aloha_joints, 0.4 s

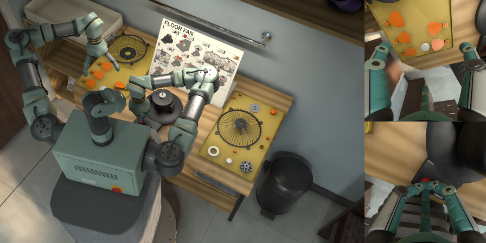R joints 93 13 -102 121 -122 94 6, 348 -1 833, 0 0 -100, -28 -96 0, 0, tips 0 -6 146, 6 4 146, -5 4 146. L joints 108 43 -101 100 -111 108 -70, 498 228 962, 0 0 -100, -3 -100 0, 142, tips 0 82 147, 71 -41 147, -71 -41 147. Torso joints 290. Base. Camera -475 -333 2167, 54 9 -84, 24 -97 5
[1.886, 0.744, -1.769, 1.747, -1.940, 1.877, -1.218, 1.00, 0.000, 0.082, 0.147, 0.071, -0.041, 0.147, -0.071, -0.041, 0.147, 1.619, 0.228, -1.781, 2.116, -2.135, 1.645, 0.111, 0.00, 0.000, -0.006, 0.146, 0.006, 0.004, 0.146, -0.005, 0.004, 0.146, 0.290, 0.000, 0.000, 0.000]

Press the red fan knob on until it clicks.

[1.889, 0.744, -1.769, 1.750, -1.939, 1.879, -1.217, 1.00, 0.000, 0.082, 0.147, 0.071, -0.041, 0.147, -0.071, -0.041, 0.147, 1.666, 0.273, -1.752, 2.169, -2.087, 1.667, 0.096, 0.00, 0.000, 0.002, 0.142, -0.005, -0.003, 0.139, 0.005, -0.003, 0.140, 0.289, 0.000, 0.000, 0.000]
